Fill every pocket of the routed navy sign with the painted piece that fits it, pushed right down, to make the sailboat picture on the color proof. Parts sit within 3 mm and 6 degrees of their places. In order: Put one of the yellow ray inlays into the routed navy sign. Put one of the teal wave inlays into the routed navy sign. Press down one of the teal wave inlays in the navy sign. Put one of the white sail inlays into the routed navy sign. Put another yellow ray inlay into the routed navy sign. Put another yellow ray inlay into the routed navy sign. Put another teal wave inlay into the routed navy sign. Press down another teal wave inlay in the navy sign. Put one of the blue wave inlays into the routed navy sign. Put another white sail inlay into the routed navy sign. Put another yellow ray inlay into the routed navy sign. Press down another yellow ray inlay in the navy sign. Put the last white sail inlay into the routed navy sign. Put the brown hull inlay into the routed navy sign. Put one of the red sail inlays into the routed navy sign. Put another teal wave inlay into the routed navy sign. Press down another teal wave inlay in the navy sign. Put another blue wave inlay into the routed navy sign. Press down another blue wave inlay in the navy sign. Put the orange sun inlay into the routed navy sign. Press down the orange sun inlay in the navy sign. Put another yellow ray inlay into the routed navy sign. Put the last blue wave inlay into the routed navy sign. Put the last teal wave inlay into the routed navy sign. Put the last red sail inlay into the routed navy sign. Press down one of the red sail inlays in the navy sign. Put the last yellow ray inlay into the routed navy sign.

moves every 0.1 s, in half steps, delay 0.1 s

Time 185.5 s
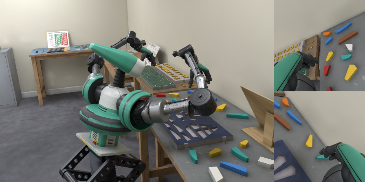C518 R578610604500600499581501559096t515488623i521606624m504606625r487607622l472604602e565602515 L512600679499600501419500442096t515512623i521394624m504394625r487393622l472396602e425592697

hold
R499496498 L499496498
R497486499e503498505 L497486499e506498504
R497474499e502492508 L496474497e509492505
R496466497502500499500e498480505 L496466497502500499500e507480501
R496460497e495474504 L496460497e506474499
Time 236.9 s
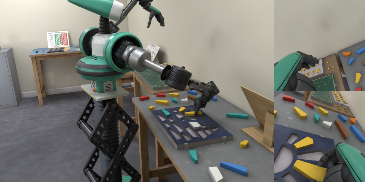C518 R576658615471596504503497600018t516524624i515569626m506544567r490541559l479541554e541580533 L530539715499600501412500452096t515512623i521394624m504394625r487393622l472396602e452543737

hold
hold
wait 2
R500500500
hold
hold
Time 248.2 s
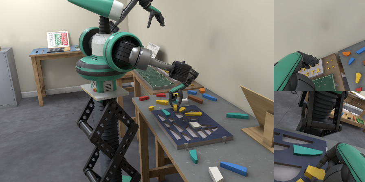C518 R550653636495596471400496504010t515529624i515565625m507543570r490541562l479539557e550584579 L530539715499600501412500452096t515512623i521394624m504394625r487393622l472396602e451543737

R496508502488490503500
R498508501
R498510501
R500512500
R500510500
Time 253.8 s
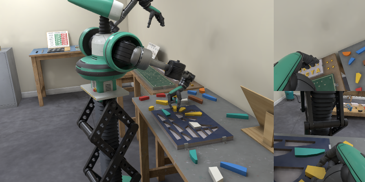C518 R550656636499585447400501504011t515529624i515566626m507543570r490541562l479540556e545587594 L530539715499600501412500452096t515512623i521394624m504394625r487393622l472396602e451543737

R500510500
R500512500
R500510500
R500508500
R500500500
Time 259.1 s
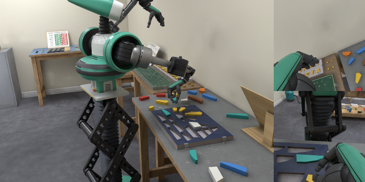C518 R550646636499585447400501504000t515537624i516556625m507544575r490540566l478539560e549581591 L530539715499600501412500452096t515512623i521394624m504394625r487393622l472396602e451543737

hold
B500498498
B498493492
B495486483
B492478474
B489470465
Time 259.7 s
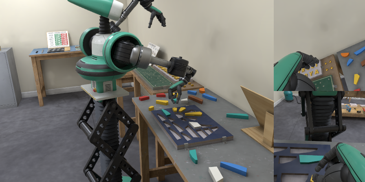C518 R551646629497584446400501507000t515537624i516556625m507544575r490540566l478539560e548581580 L534539709500600500410500455096t515512623i521394624m504394625r487393622l472396602e458543731

B486464457
B484460451
R498498496 B483456446
B482453443
B481452442
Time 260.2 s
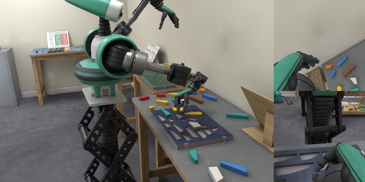C518 R554646588488585448403501525000t515537624i516556625m507544575r490540566l478539560e542581539 L551539669500600501404500472096t515512623i521394624m504394625r487393622l472396602e482543704

B481452442
B482453444
B484456447
B485461453
B487466460
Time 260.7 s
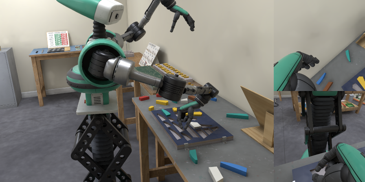C518 R548646544478585452410501543000t515537624i516556625m507544575r490540566l478539560e529581503 L561539624500600501400500491096t515512623i521394624m504394625r487393622l472396602e498543676

B490472467
B493480476
B496488486
hold
hold
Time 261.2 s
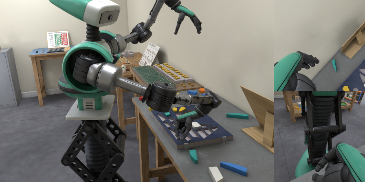C518 R541646520473585455415501553000t515537624i516556625m507544575r490540566l478539560e518581481 L562539597500600501400500502096t515512623i521394624m504394625r487393622l472396602e506543657

hold
hold
hold
R508500489511492495500t500498500i500502500
R519502484524484490500t500493500i499507500
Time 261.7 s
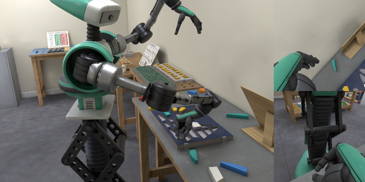C518 R541646520474585455415501552000t515537624i516556625m507544575r490540566l478539560e518581481 L563539598500600501400500502096t515512623i521394624m504394625r487393622l472396602e506543657

R529504477538474486500t500487500i499513500
R537508471548468483500t500485500i499515500
R541512466553466485500
R537520466548468490500
R526530476532478493500
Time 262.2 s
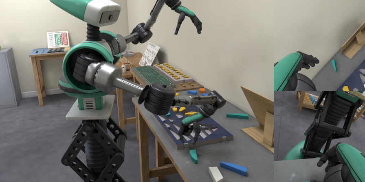C518 R551649514494599488404497528022t515521624i515573625m507544575r490540566l478539560e515581471 L563539599500600501400500502096t515512623i521394624m504394625r487393622l472396602e506543657

R514534488518490496500
R505522497508496498500
hold
hold
hold
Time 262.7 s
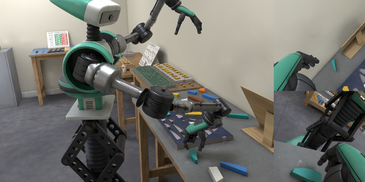C518 R554655513496600501402496520023t515520624i515573625m507544575r490540566l478539560e514583471 L563539599500600501400500502096t515512623i521394624m504394625r487393622l472396602e506543657

R500500500
hold
R501506502
R500520504
R500528504498500501500t500502500i500499500
R500528500t501506499i501496499m500500498r500500498l501500499
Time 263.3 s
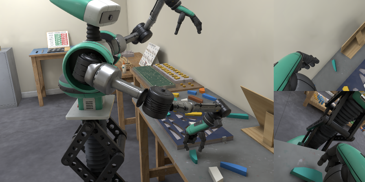C518 R554658513496600500402496520023t515520624i515573625m507544575r490540566l478539560e514584474 L563539599500600501400500502096t515512623i521394624m504394625r487393622l472396602e506543657

R500520500t500503500i500499500m500500499r500500499l501500500
R500510500t500504500i500497500r501500500
Rt500503501r500500501
Rt500504500i500496500
Rt500504500i500496500
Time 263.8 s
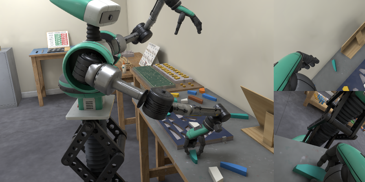C518 R554661513496600500402496520016t515526625i515570625m507544574r490540566l479539559e514585475 L563539599500600501400500502096t515512623i521394624m504394625r487393622l472396602e506543657

Rt500505500
Rt500501500i500499500
Rt500504499i500497499m500500499r500500498l500500498
R500486500m500500497r500500497e500488491
R500462500t500505499i500495499l500500497e502478481
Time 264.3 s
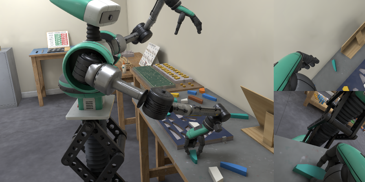C518 R554660513496600500402496520013t515528625i515568625m507544573r490540564l479539558e515584474 L563539599500600501400500502096t515512623i521394624m504394625r487393622l472396602e506543657

R499446507500516500500m500500497r500500497e498478470
R498446519500544500500m500500497l500501498e490486461
R497460526500562500500t500505499r500501498e482496455
R499478530502570499500l500501499e477502453
R498492532502574499500
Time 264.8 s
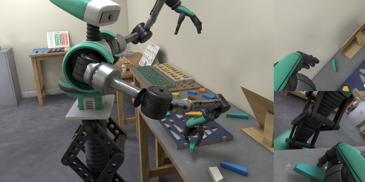C518 R554649518497600500418497557012t515528625i515568625m507544568r490541561l478540555e511581464 L563539599500600501400500502096t515512623i521394624m504394625r487393622l472396602e506543657

R499496534502576499500
R498500532503576501500
R498500532502576499500
R498500532502574499500e467498456
R497500535502574499500e469492460
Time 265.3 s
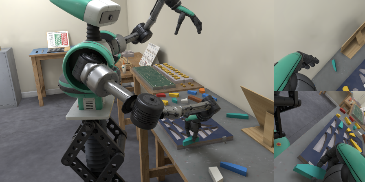C518 R554649527498600502474497597012t515528625i515568625m507544568r490541561l478540555e502583452 L563539599500600501400500502096t515512623i521394624m504394625r487393622l472396602e506543657

R499500534502576499500e473492467
R499500534502576499500
R496502533501574497500
R495502536501574497500e485516492
R497500535501574497500e484534503
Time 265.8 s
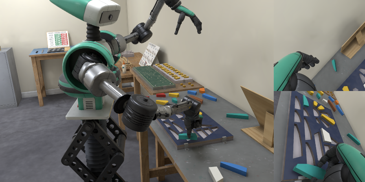C518 R553649536500600502542498591012t515528625i515568625m507544568r490541561l478540555e497582446 L563539599500600501400500502096t515512623i521394624m504394625r487393622l472396602e506543657

R497500535502574499500
R500498536499574498500
R500502536499576498500
R501502533501574497500
R500506531499568498500
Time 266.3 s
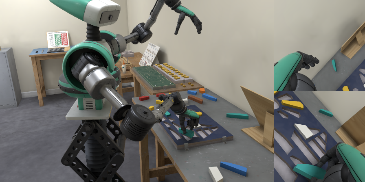C518 R553649545501600503590498543012t515528625i515568625m507544568r490541561l478540555e496595455 L563539599500600501400500502096t515512623i521394624m504394625r487393622l472396602e506543657

R499514525499554498500
R500522518499536498500
R500522509497518499500
R497512504497506499500
hold
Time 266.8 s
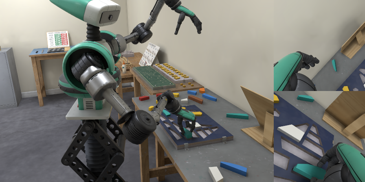C518 R553653549502600501599497514012t515528625i515568625m507544568r490541561l478540555e497603464 L563539599500600501400500502096t515512623i521394624m504394625r487393622l472396602e506543657

hold
hold
R500502500502498499500
R502506499504494500500
R502508499503494501500t499505499i501495499r500501499
R500506500503496501500
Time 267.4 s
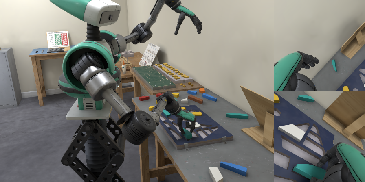C518 R553654549503600503598497517012t515528625i515568625m507544568r490541561l478540555e496603463 L563539599500600501400500502096t515512623i521394624m504394625r487393622l472396602e506543657

R498506501
R500508500500500500500
R500510500e504498500
R500512500
R501512497
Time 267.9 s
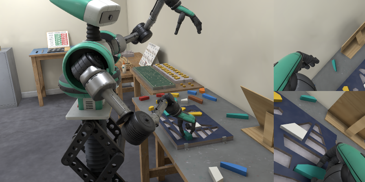C518 R553656550502600503598497518012t514529625i515567625m507544568r490542560l478540555e496603463 L563539599500600501400500502096t515512623i521394624m504394625r487393622l472396602e506543657

R501512497
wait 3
R500500500
R500498500
R498498501
R498498501
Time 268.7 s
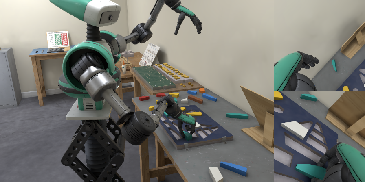C518 R553657550502600503598497518012t514528625i515567625m507544568r490542560l478540555e496603464 L563539599500600501400500502096t515512623i521394624m504394625r487393622l472396602e506543657

Rt501505499i500496500
R498500501
R498502501
R498504501
R500504500
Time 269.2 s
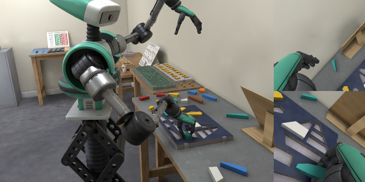C518 R553658550502600503598497518012t514529624i515568626m507544568r490542560l478540555e496603464 L563539599500600501400500502096t515512623i521394624m504394625r487393622l472396602e506543657

hold
hold
Rt502503499
R500500500
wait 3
Ri501496499
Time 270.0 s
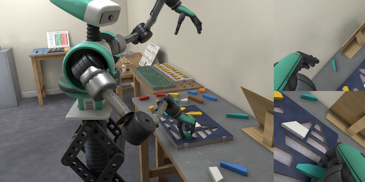C518 R553658550502600503598497518012t514529624i515568626m507544568r490542560l478540555e496603464 L563539599500600501400500502096t515512623i521394624m504394625r487393622l472396602e506543657

Rt500501500i500498500
Rt500499500i500501500
Ri500501500
Rt500498500i500502500
Rt500497500i500502500
Rt500494500i500504500
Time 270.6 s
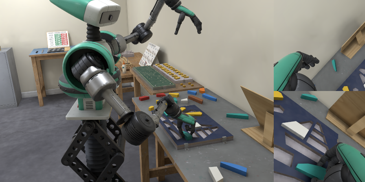C518 R553658550502600503598497518014t514527624i515570626m507544568r490542560l478540555e496603464 L563539599500600501400500502096t515512623i521394624m504394625r487393622l472396602e506543657

Rt501493500m500500503r500500502l500500502
Rt501494500i500501499m500500504r500498503
Rt501498500m500500505r500499504
R500498500r500499503l500500502
R500484500t500501500
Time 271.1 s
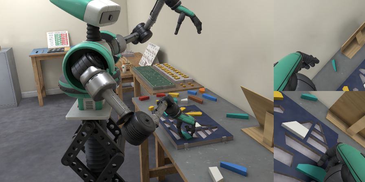C518 R553658550502600503598497518023t515520624i515572625m507543573r490540564l478540557e496603464 L563539599500600501400500502096t515512623i521394624m504394625r487393622l472396602e506543657

R500466500m499500501r500500502l501499502
R500470500t500507500i500494500
R500486500t500511500i500490500
Rt500511500i500489500
Rt500510500i501489500
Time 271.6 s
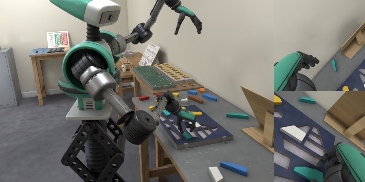C518 R553653550502600503598497518011t515529624i515566625m506543574r490540566l479539559e497602463 L563539599500600501400500502096t515512623i521394624m504394625r487393622l472396602e506543657

Rt500502499i500497499m500500499r500500499
Rt500498500i500500501m501500500r499500500
Rt500502500i500498500
Rt500502500r500500499
Rt500500501i500498500m499500500r501500500
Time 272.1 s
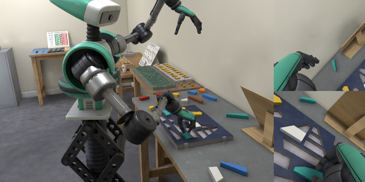C518 R553653550502600503598497518003t515534624i516559626m507543574r490540566l479539559e497602463 L563539599500600501400500502096t515512623i521394624m504394625r487393622l472396602e506543657

Rt500501500m499500500
Rt500504499i501496499m500500499r500500499l500500499
Rt500501500i500499500m500500501r499500500l500499500
R500508500t500501499i500498499m500500501
R500516500t500502499i500497499m500500498r500500498l500500499
R500516500t500503499r500500497l501501498
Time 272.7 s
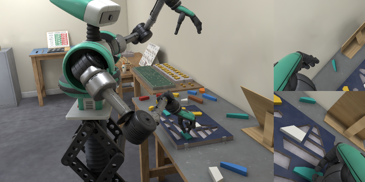C518 R553654550502600503598497518000t515536624i516556625m506543575r490540566l479539559e496603463 L563539599500600501400500502096t515512623i521394624m504394625r487393622l472396602e506543657

R500510500m500500497l501500497
Rm500500497r500501498l500500498
R499502498m500500497r500501498l500501498
Rm500500497r500501498
hold
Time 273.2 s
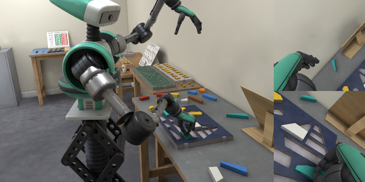C518 R553656550502600504598497518000t515539623i517553624m506544569r490541561l479540555e496603464 L563539599500600501400500502096t515512623i521394624m504394625r487393622l472396602e506543657

Rl500500499
R501484497
R505464493500498500500
R522462467500488500500t500497501i500503501m500500501l501500501
R541476433500476500500t500490501i499511501m500500502r500500502l501499502e495454440
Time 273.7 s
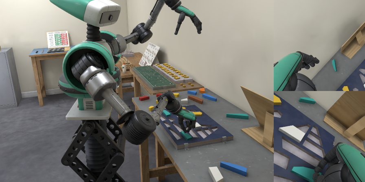C518 R555650547502600503598497522000t515538623i517553624m506544568r490541561l478540555e496600460 L563539599500600501400500502096t515512623i521394624m504394625r487393622l472396602e506543657

R555490408500468500500t500484501i499518501m500499504r500499505l500499504e487444428
R562496399500466500500t500486501i499516501m500499504l500499504e484444435
R563498396500466500500i499510500r500500502l500500502e484446445
R563498396500466500500t500496500m500501502r500500501l500500501
R563498398499466498500
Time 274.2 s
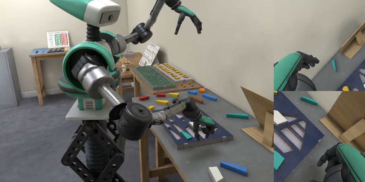C518 R570649520501600503586498551020t515522625i515572625m506543573r490540565l478539559e493586445 L563539598500600501400500502096t515512623i521394624m504394625r487393622l472396602e506543657

R565498397499466498500
R565498397500464500500
R563498398502464499500
R555504408501468497500
R548512421499472498500
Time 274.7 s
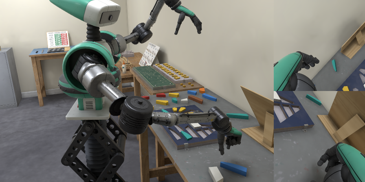C518 R586649495501600504568497573022t515521624i515573625m506544574r490540566l478539559e495582444 L563539599500600501400500502096t515512623i521394624m504394625r487393622l472396602e506543657

R531522449499480498500
R514530478
R503524492498498501500
R499510498
hold
